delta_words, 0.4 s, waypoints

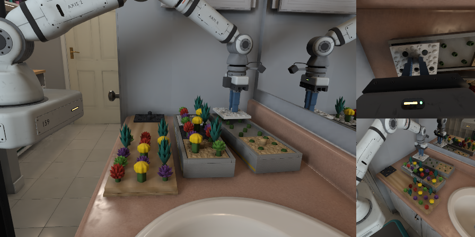R 209 212 876, -1 100 0, 17 1 -99, 17. Base. Camera 302, 1 28 96, 100 -2 0

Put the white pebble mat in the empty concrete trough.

R right 1 down 2 away 1 tipaway 0 close 17 B500500499
